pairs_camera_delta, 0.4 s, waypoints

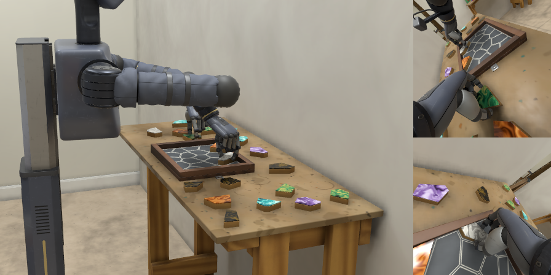R 69 60 1925, -1 96 28, 86 15 -49, 18, tips 16 24 124, 15 70 126, 7 45 65, -10 42 57, -22 41 52. L -51 -6 2202, -2 96 27, -36 -26 90, 38, tips 15 -10 125, 15 -83 125, 6 -44 74, -10 -40 66, -22 -39 60. Base. Camera 623, 1 -96 -28

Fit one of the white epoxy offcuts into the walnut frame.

R: position x=+0 y=+0 z=+0 grip=+1 thumb thumb_x=+0 thumb_y=-2 thumb_z=+0 index index_x=+0 index_y=+2 index_z=+0 middle middle_x=+0 middle_y=+0 middle_z=+0 ring ring_x=+0 ring_y=+0 ring_z=+0 little little_x=+0 little_y=+0 little_z=+0 | L: position x=+0 y=+0 z=+0 grip=-7 thumb thumb_x=+0 thumb_y=-4 thumb_z=+0 index index_x=+0 index_y=+7 index_z=+0 middle middle_x=+0 middle_y=+0 middle_z=+0 ring ring_x=+0 ring_y=+0 ring_z=+1 little little_x=+0 little_y=+0 little_z=+0 | base forward=+0 left=+0 turn_left=+0.0
